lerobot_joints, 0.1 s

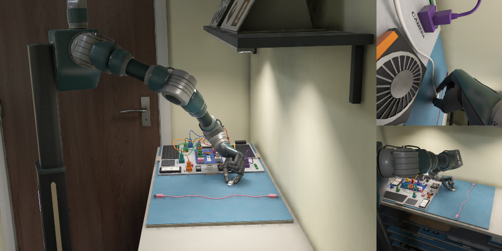R joints 65 40 -110 75 36 -95 82, 491 -388 25, -49 -56 -67, 75 -66 1, 6, tips 14 32 125, 15 61 126, 7 44 67, -9 40 60, -21 39 54. Torso joints 854. Camera -222 -1780 593, 36 91 -23, 93 -37 -3
{"j1.pos": 64.9, "j2.pos": 39.6, "j3.pos": -110.1, "j4.pos": 74.7, "j5.pos": 35.8, "j6.pos": -94.6, "j7.pos": 81.6, "grip.pos": 6, "thumb_x.pos": 14.3, "thumb_y.pos": 32.1, "thumb_z.pos": 124.7, "index_x.pos": 15.3, "index_y.pos": 61.4, "index_z.pos": 126.4, "middle_x.pos": 6.7, "middle_y.pos": 44.3, "middle_z.pos": 67.5, "ring_x.pos": -9.5, "ring_y.pos": 40.0, "ring_z.pos": 59.9, "little_x.pos": -21.3, "little_y.pos": 39.5, "little_z.pos": 54.1, "t1.pos": 854.4}

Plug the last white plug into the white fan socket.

{"j1.pos": 64.8, "j2.pos": 39.8, "j3.pos": -110.1, "j4.pos": 74.8, "j5.pos": 35.8, "j6.pos": -94.4, "j7.pos": 81.6, "grip.pos": 0, "thumb_x.pos": 15.3, "thumb_y.pos": 40.1, "thumb_z.pos": 122.7, "index_x.pos": 16.4, "index_y.pos": 50.7, "index_z.pos": 123.4, "middle_x.pos": 6.1, "middle_y.pos": 43.6, "middle_z.pos": 70.9, "ring_x.pos": -10.4, "ring_y.pos": 40.4, "ring_z.pos": 63.3, "little_x.pos": -21.3, "little_y.pos": 39.8, "little_z.pos": 57.0, "t1.pos": 854.5}
